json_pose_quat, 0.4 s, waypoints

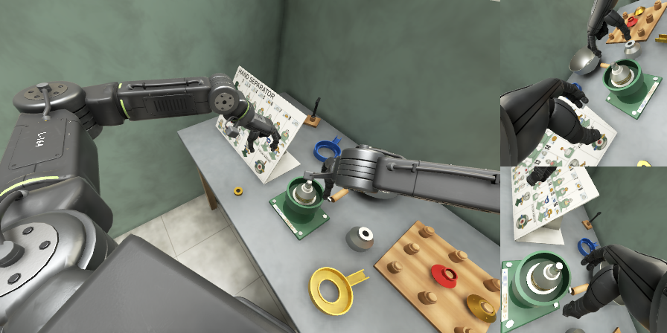R 492 1 966, 0 -3 -100, 97 23 0, 69, tips 13 -2 104, 20 80 105, 5 80 105, -8 35 54, -18 34 47. L 502 198 1000, 0 -1 -100, -64 77 0, 46, tips 12 -10 105, 20 -68 105, 5 -69 105, -8 -34 55, -18 -33 50. Base. Head 28 50. Camera 122 38 1416, 56 30 -77, 47 -88 0
{"right": {"position": [0.492, 0.001, 0.966], "rotation": [0.010, 0.622, 0.783, -0.009], "gripper": 0.069, "thumb": [0.013, -0.002, 0.104], "index": [0.020, 0.080, 0.105], "middle": [0.005, 0.080, 0.105], "ring": [-0.008, 0.035, 0.054], "little": [-0.018, 0.034, 0.047]}, "left": {"position": [0.502, 0.198, 1.000], "rotation": [0.001, 0.342, -0.940, 0.002], "gripper": 0.046, "thumb": [0.012, -0.010, 0.105], "index": [0.020, -0.068, 0.105], "middle": [0.005, -0.069, 0.105], "ring": [-0.008, -0.034, 0.055], "little": [-0.018, -0.033, 0.050]}, "base": [0.000, 0.000, 0.000], "head": [0.486, 0.880]}

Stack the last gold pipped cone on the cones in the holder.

{"right": {"position": [0.473, -0.154, 0.939], "rotation": [0.007, 0.603, 0.798, -0.009], "ring": [-0.008, 0.034, 0.055], "little": [-0.017, 0.033, 0.050]}, "left": {"rotation": [0.000, 0.342, -0.940, 0.001], "index": [0.020, -0.069, 0.105], "little": [-0.017, -0.033, 0.050]}}
